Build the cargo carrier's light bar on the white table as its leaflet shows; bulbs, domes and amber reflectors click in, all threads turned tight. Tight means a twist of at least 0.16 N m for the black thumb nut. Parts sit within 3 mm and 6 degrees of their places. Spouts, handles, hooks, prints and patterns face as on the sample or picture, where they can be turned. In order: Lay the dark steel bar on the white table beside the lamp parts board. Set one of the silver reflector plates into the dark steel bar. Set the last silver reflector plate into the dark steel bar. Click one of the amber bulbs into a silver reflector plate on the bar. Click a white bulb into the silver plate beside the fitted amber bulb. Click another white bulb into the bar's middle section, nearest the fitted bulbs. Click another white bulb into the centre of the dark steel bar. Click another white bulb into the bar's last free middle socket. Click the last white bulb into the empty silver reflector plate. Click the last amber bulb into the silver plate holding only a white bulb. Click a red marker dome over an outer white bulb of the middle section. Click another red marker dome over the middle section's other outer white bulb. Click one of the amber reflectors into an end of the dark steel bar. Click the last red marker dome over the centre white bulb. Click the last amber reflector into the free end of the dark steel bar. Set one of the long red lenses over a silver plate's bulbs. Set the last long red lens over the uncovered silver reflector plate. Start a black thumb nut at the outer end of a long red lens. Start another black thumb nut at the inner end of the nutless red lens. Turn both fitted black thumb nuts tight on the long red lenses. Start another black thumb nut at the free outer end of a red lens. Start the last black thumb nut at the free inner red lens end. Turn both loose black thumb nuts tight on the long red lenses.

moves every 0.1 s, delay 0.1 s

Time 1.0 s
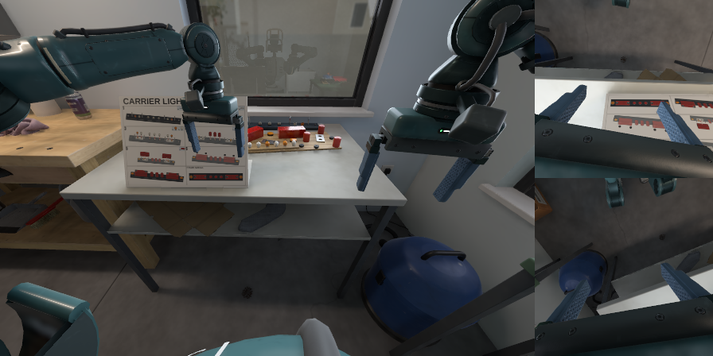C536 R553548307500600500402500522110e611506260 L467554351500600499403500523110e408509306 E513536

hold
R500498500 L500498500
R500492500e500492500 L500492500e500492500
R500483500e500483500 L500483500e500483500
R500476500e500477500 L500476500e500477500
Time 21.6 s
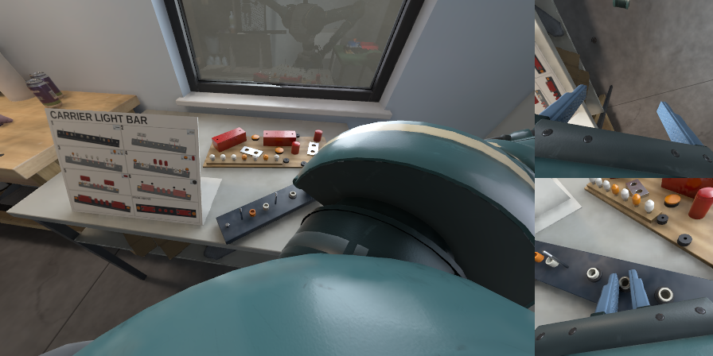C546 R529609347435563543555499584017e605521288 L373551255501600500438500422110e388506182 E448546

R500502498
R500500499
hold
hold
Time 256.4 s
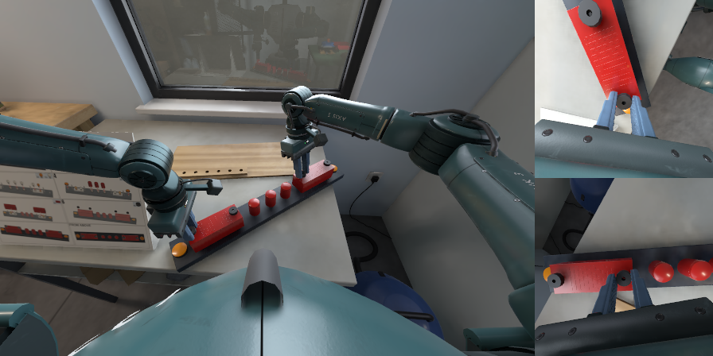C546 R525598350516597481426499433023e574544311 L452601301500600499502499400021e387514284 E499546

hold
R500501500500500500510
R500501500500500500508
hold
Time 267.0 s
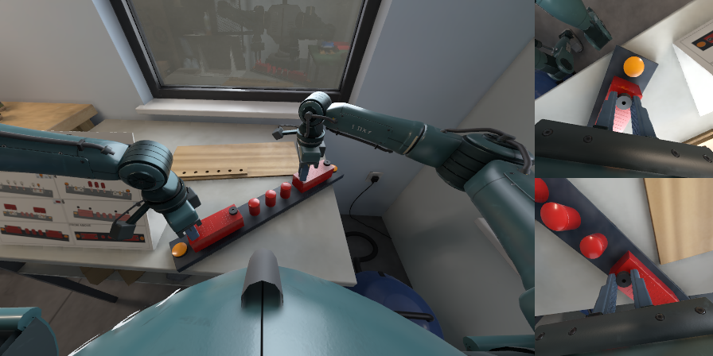C546 R525599350499600499532501595022e587550306 L452602301501600499458501591022e384519283 E499546

R500500500500558500500 L500500500500558501500e500499501
R500500500501558500500 L500500500500558501500
R500500500501558500500 L500500500500558500500e500498500
R500500500500558500500 L500500500500558500500
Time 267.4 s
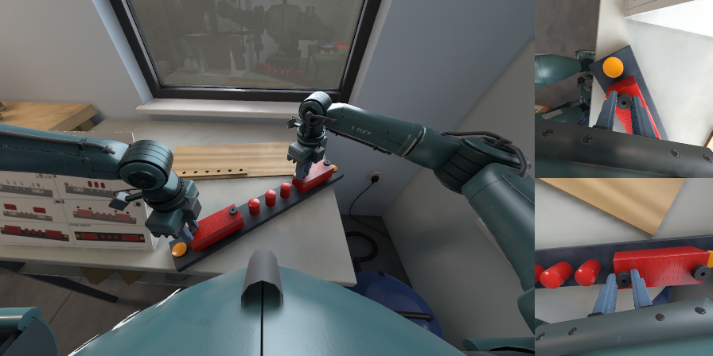C546 R525599350499600500587501550022e587551306 L452602301500600499529501596022e384520283 E499546

R500500500500558500500 L500500500500559500500
R500500500500558500500 L500500500500559500500e500500500
R499500500500557500500 L500500500500558500500
R499500500500558500500 L500500500500558500500
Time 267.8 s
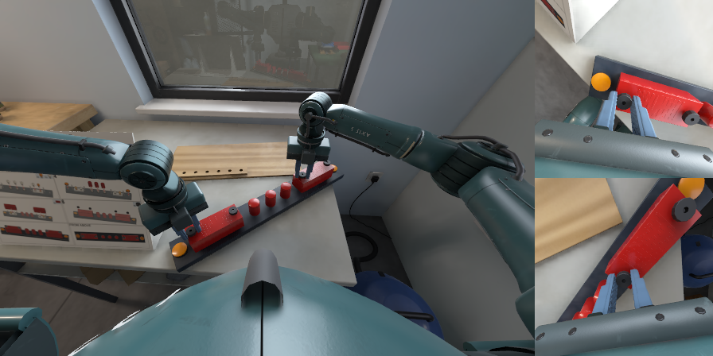C546 R525599350499600500591501459022e586553306 L452602301500600499595500532022e384520284 E499546

R499500500500558500500 L500500500500558500500e500500500
R499500500500558500500e499502500 L500500500500558500500
R499500500500558500500 L500500500500559500500
R499500500500558500500 L500500500500558500500e500500500
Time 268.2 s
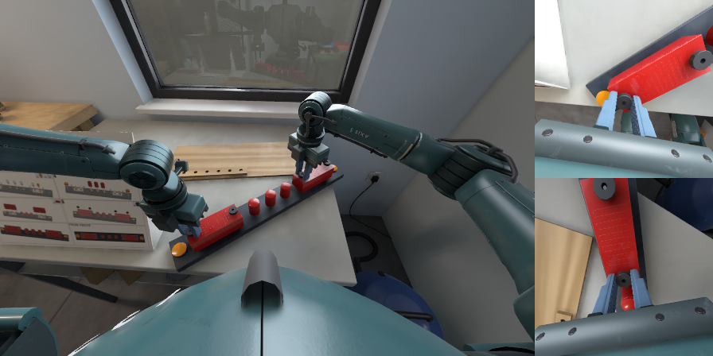C546 R525599350499600500531500405022e586555305 L452602301500600499587500451022e384520284 E499546

R499500500500558500500 L500500500500558500500
R499500500500554500500 L500500500500555500500
R499500500500538500500 L500500500500538500500e500499500
R499500500500520500510 L500500500500520500510
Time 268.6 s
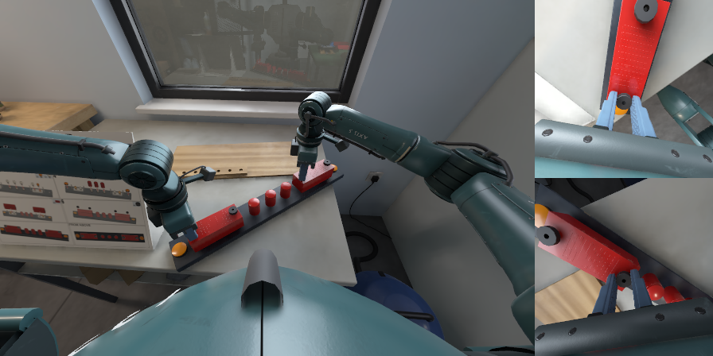C546 R526599350500600500467500406022e585557305 L452602301500600499540499408023e384520283 E499546

hold
L500500501500502500500
hold
L500500500
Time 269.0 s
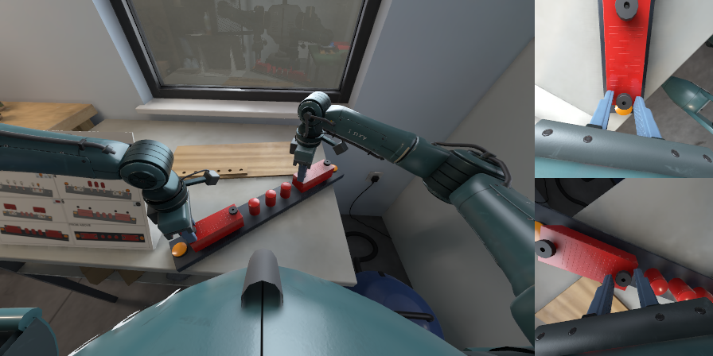C546 R525599350500600500465500406032e585557305 L452602301500600499536499407032e384520284 E499546

hold
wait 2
R500500500500477500500 L500500500500476500500
R500500500500454500500 L500500500500453500500
R500500500500443500500 L500500500500443500500e500497500
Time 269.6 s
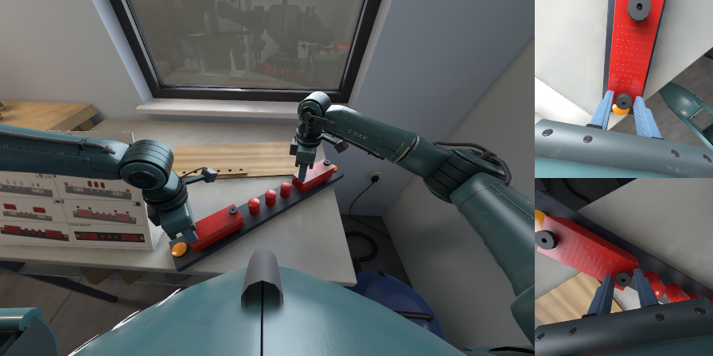C546 R525599350499600500496500400032e585556305 L452602301500600499564499423032e384520284 E499546

R500500500500443500500 L500500500500442500500
R501499500500442500500 L500500500500442500500
R501500500500442500500 L500500500500442500500e500500500
R500500500500442500500 L500500500500442500500
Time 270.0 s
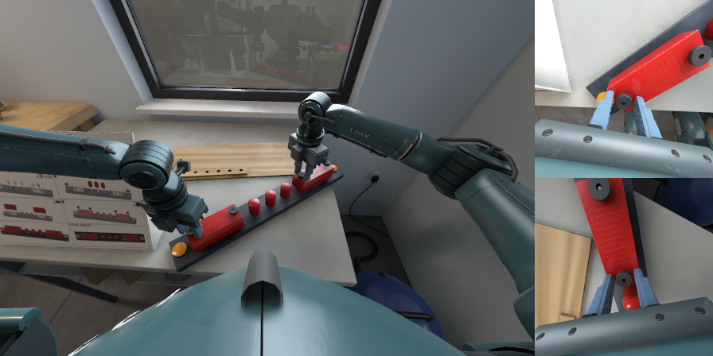C546 R525599350499600500571501429032e586554306 L452602301500600499600500495032e384520283 E499546

R500500500500442500500 L500500500500442500500
R500500500500442500500 L500500500500442500500e501499500
R500500500500442500500 L500500500500441500500
R500500500500442500500 L500500500500441500500
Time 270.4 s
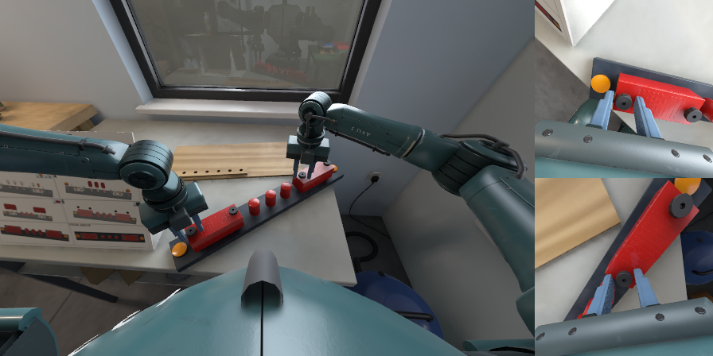C546 R525599350499600500599501515032e587552306 L452602301500600499562501578032e384520283 E499546

R500500500500443500500 L500500500500442500500e500498500
R500500500500443500500 L500500500500442500500
R500500500500442500500 L500500500500442500500
R500500500500442500500 L500500500500442500500e501499500
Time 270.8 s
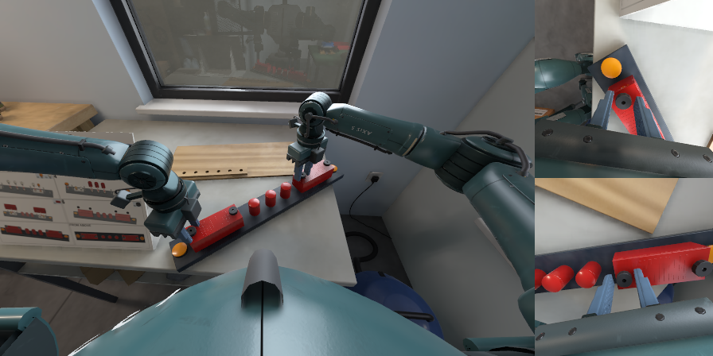C546 R525600350499600500564501577032e587550306 L452602301500600499494501600032e384520283 E499546

R500500500500442500500 L500500500500442500500
R500500500500442500500 L500500500500442500500
R500500500500442500500 L500500500500442500500e501499501
R500500500500442500500 L500500500500442500500
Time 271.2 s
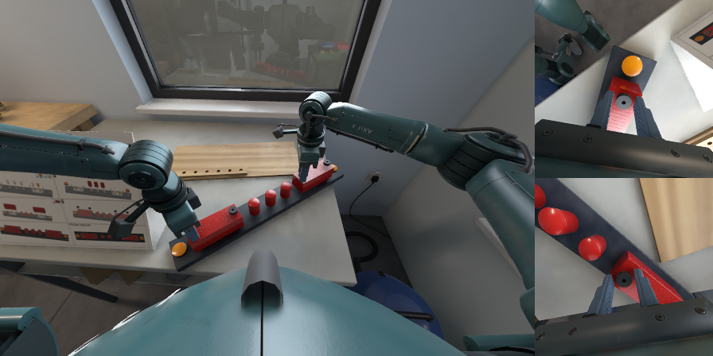C546 R525599350499600500486500599032e587548306 L452602301500600499422500563032e384519283 E499546

R500500500500442500500 L500500500500442500500e500497500
R500500500500442500500 L500500500500441500500
R500500500500442500500 L500500500500441500500
R500500500500442500500 L500500500500442499500e500499499
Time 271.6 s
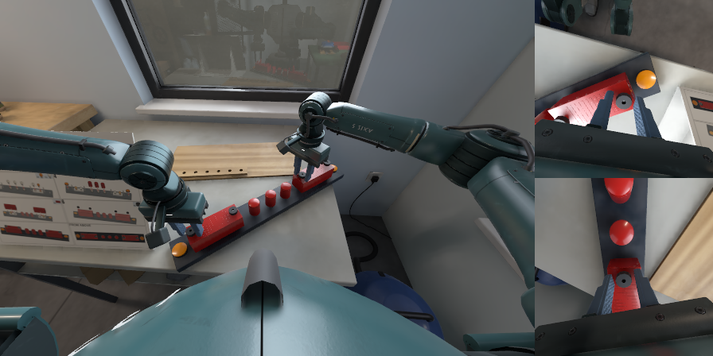C546 R525600350499600500412499547032e587547306 L452602301500600499404499473032e385519284 E499546

R500500500500442500500 L500500500500442499500
R500500500500443500500 L500500500500442500500
R500500500500443500500 L500500500500442500500e502500501
R500500500500442500500 L500500500500442500500
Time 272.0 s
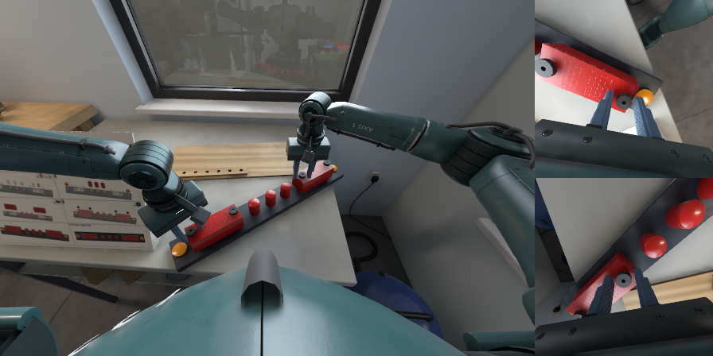C546 R525600350499600500403499477032e587546306 L452602302500600499446499416032e385519284 E499546

R500500500500445500486 L500500500500445500486e501497500
R500500500500462500500 L500500500500461500500
R500500500500480500500 L500500500500480500500
hold
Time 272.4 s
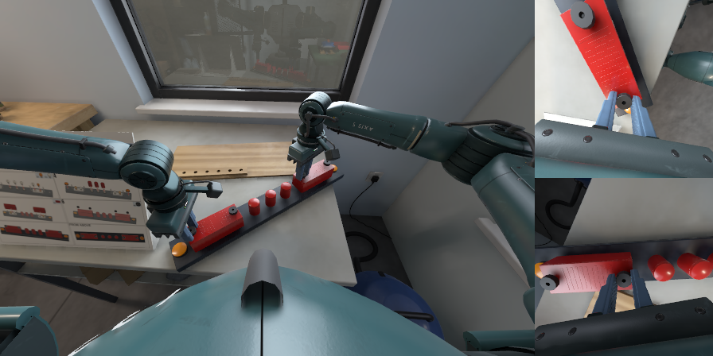C546 R525599350499600500430499429022e587546306 L452602301500600499500499400023e385518284 E499546

R500500500500498500500
R500500500500500500495 L501500500500500500494
hold
hold
R500500500500523500500 L501500500500523500500
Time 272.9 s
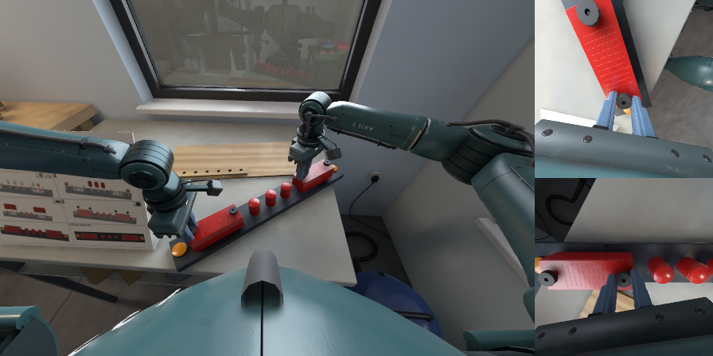C546 R525599350499600500431499427022e587546306 L452602301500600499501499400022e385518284 E499546

R500500500500546500500 L501500500500547500500
R500500500500557500500 L501500500500558500500e499499500
R500500500500558500500 L501500500500559500500
R500500500500558500500 L501500500500559500500
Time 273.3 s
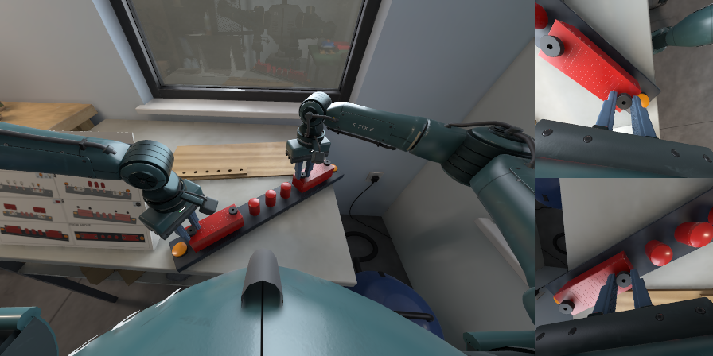C546 R525600350499600500400499502022e587547306 L452602301500600499427499432022e385519284 E499546

R500500500500558500500 L500500500500559500500e498500499
R500500500500558500500 L500500500500559500500
R500500500500558500500 L500500500500558500500
R500500500500558500500 L500500500500558500500e501499500
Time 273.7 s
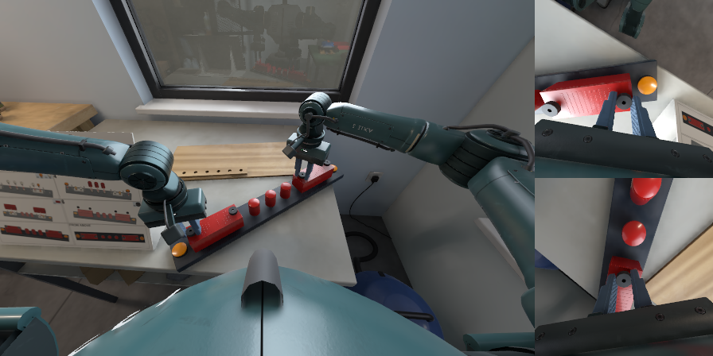C546 R525600350499600500427499568022e587548306 L452602301500600500400500499022e384520284 E499546

R500500500500558500500 L500500500500558500500
R500500500500558500500 L500500500500558500500
R500500500500558500500 L500500500500558500500e500500500
R500500500500558500500 L500500500500558500500
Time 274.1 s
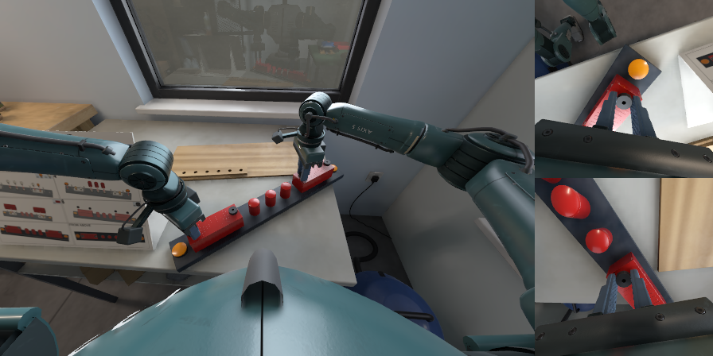C546 R525600350499600500502500600022e587549306 L453602301500600499432501573022e384519284 E499546

R499500500500558500500 L500500500500558500500
R499500500500558500500 L500500500500559500500e500500500
R499500500500558500500 L500500500500559500500
R499500500500558500500 L500500500500558500500
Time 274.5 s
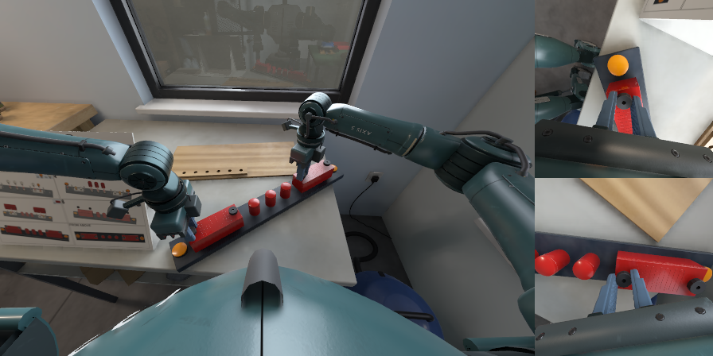C546 R525600350499600500582500558022e587551306 L453602301500600499520501598022e384520283 E499546

R499500500500558500500 L500500500500558500500e502500501
R499500500500558501500 L500500501500558500500
R499500500500557501500 L500500501500558500500
R499500500500558500500 L500500501500558500500e501501501
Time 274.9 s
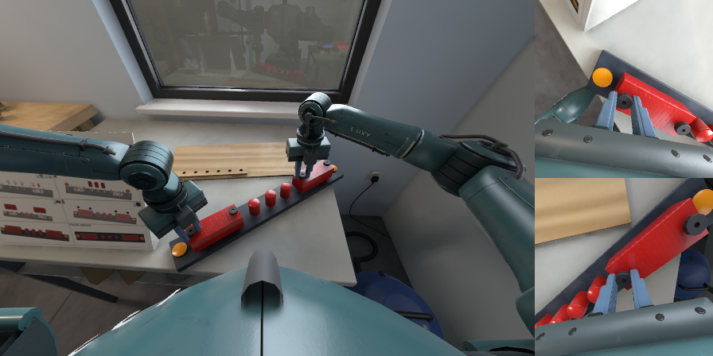C546 R525600350499600500598501479022e586553306 L453602301500600499586500551022e384520284 E499546

R499500500500558500500 L500500501500558500500
R499500500500558500500 L500500501501558500500e501498500
R499500500500557500500e499502500 L500500501501558500500
R499500500500558500500 L500500501500559500500
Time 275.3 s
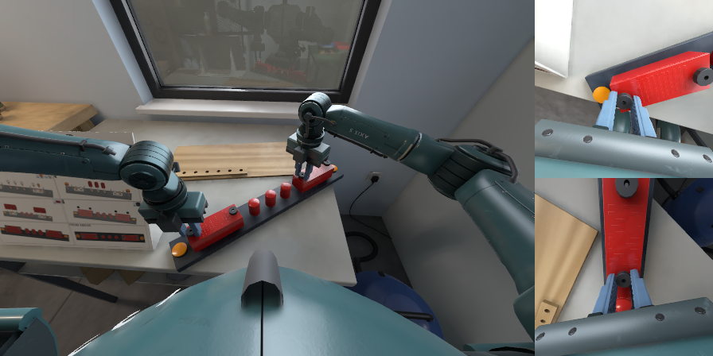C546 R525600350499600500550500414022e586555306 L452602301500600499596500471022e384520284 E499546

R499500500500558500500 L500500501500559500500
R499500500500558500500 L500500501501558500500e500501500
R499500500500555500500 L500500501501555500500
R499500500500538500500 L500500501501539500500
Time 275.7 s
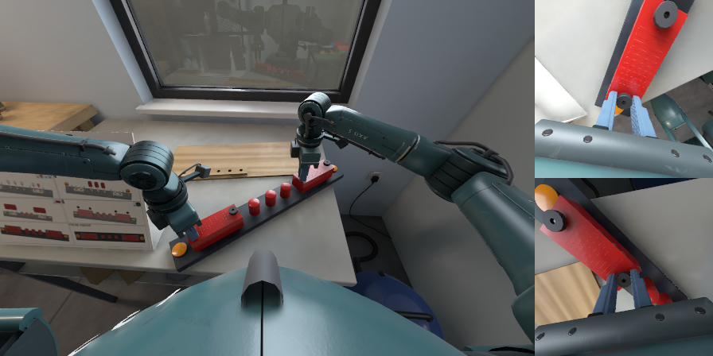C546 R525600350500600500481500402022e585556305 L452602301500600499553499415022e384520284 E499546

R499500500500520500511 L500500501501520500510
L501500501500507500500
hold
R501500500500500500500
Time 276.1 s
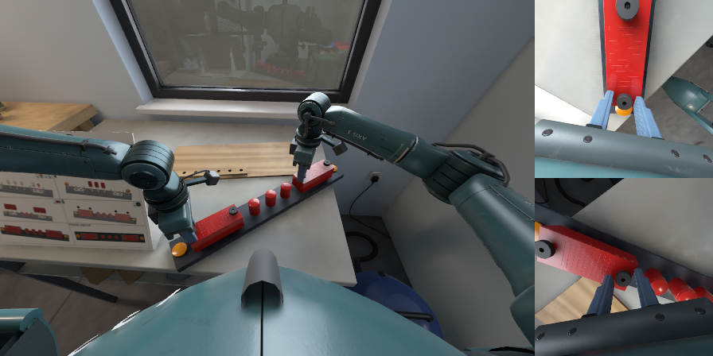C546 R525600350500600500464500407033e585557305 L453602302500600499536499407032e384521284 E499546

hold
hold
hold
R500500500500477500500 L499500500501477500500e500497499
R500500500500454500500 L499500500501453500500
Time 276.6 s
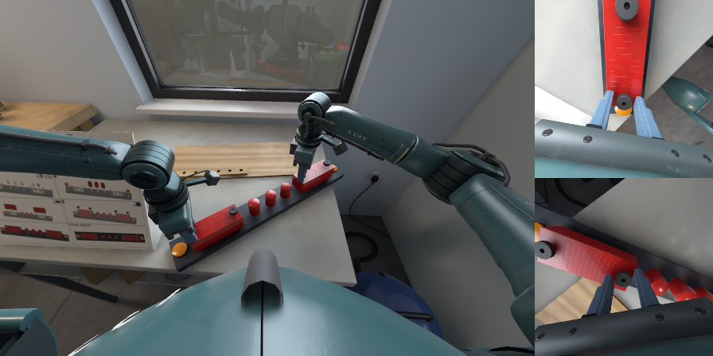C546 R525600350500600500475500403033e585557305 L452602302500600499547499412032e384520284 E499546

R500500500500443500500 L500500499500442500500
R500500500500442500500 L500500499499442500500e500498500
R500500500500442500500 L500500500500442500500
R500500500500442500500 L501500500500442500500
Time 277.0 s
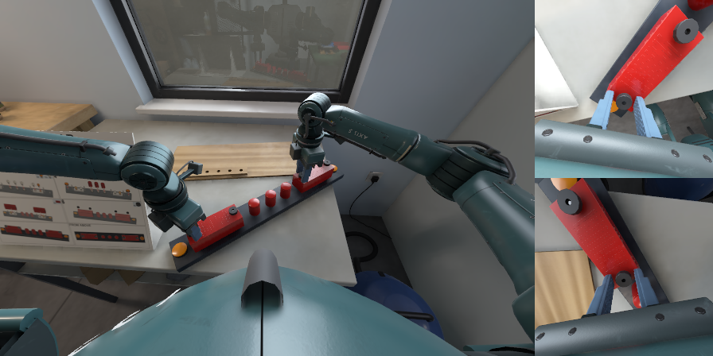C546 R525600350499600500545500411033e586554306 L452602301500600499594500465032e384520284 E499546

R500500500500442500500 L500500500500442500500e500500500
R500500500500442500500 L500500500500442500500
R500500500500442500500 L500500500500442500500
R500500500500442500500 L500500500500442500500e501498500
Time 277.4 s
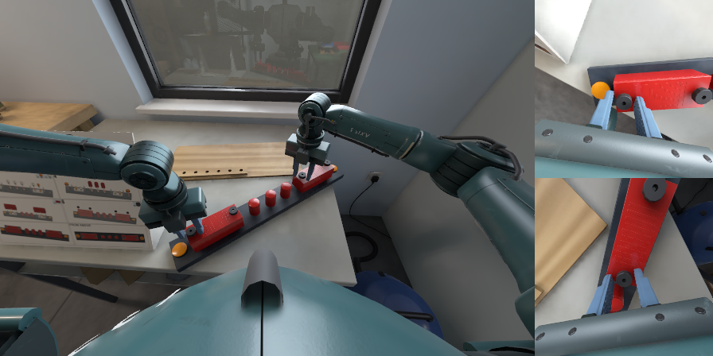C546 R525600350499600500599501483033e586552306 L452602301500600499584501555032e384520284 E499546

R500500500500442500500 L500500500500442500500
R501499500500442500500 L500500500500442500500
R500499500500442500500 L500500500500442500500e500499500
R500500500500442500500 L500500500500441500500
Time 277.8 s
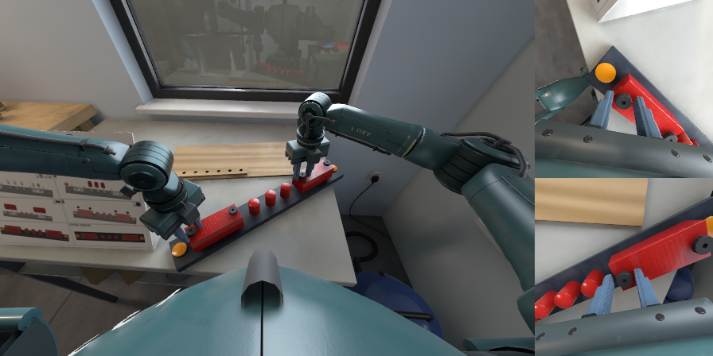C546 R525600350499600500578501562033e587550306 L452602301500600499515501599032e384520283 E499546

R500501500500442500500 L500500500500441500500
R500500500500442500500 L500500500500442500500e501499500
R500500500500442500500 L500500500500442500500
R500500500500443500500 L500500500500442500500
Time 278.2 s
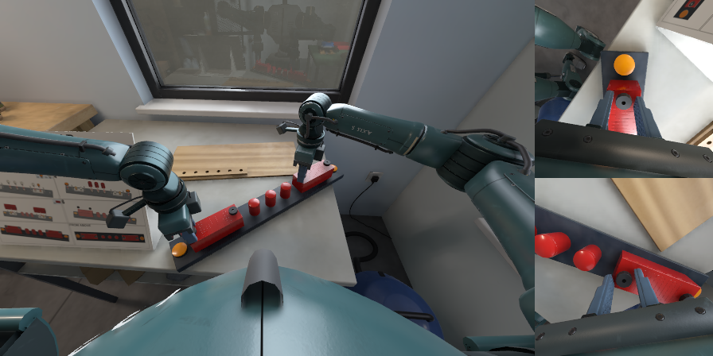C546 R525600350499600500517500599033e587549306 L453602301500600499445501584032e385519284 E499546

R500500500500442500500 L500500500500441500500e499499500
R500500500500442500500 L500500500500442500500
R500500500500442500500 L500500500500442500500e500497500
R500500500500442499500 L500500500500442500500
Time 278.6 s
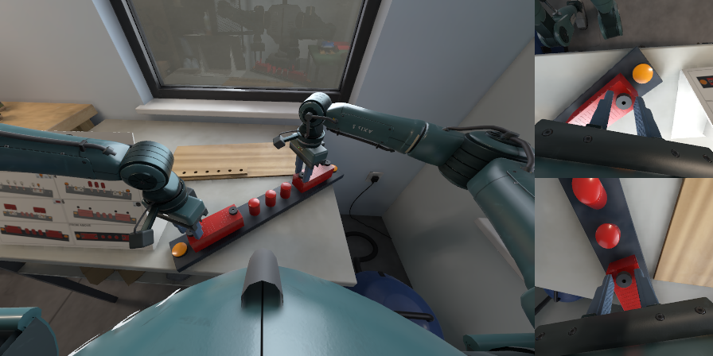C546 R525600350499600500431499572033e587548306 L452602301500600499400500505032e385519284 E499546

R500500500500442499500 L500500500500442500500
R500500500500442500500 L500500500500442500500e500499500
R500500500499442500500 L500500500500441500500
R500500500500442500500 L500500500500441500500e500498500
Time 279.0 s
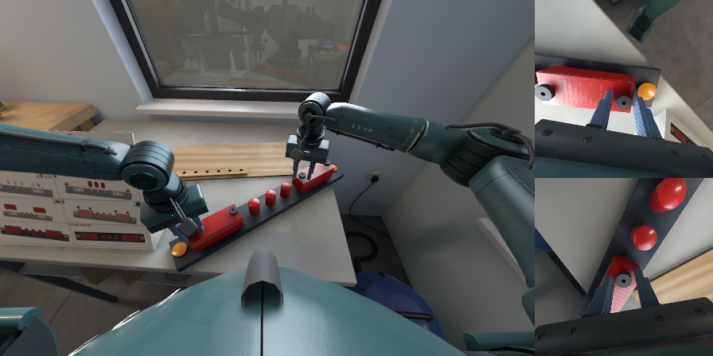C546 R525600350499600500400499508033e587546306 L452602301500600499423499437032e385519284 E499546

R500500500500442500500 L500500500500442500500
R500500500500445500485 L500500500501445500485
R500500500500462500500 L500500500501462500500e499498499
R500500500500481500500 L500500500500481500500
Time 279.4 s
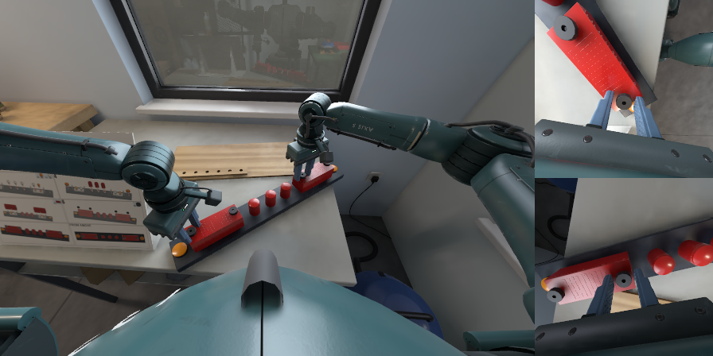C546 R525600350499600500427499432023e587546306 L452602301500600499495499400022e385519284 E499546

R500500500500493500500 L500500500500493500500
hold
R500500500500500500494 L500500500500500500496
hold
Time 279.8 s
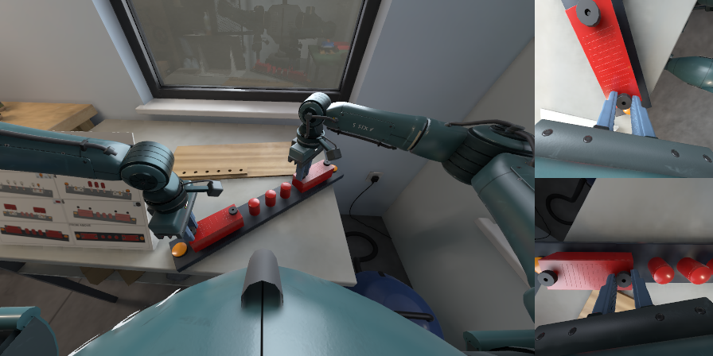C546 R525600350499600500431499427023e587546306 L452602301500600499501499400021e385519284 E499546

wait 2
R500500500500524500500 L500500500500523500500
R500500500500547500500 L500500500500547500500
R500500500500557500500 L500500500500558500500e501500500
R500500500500557500500 L500500500500558500500
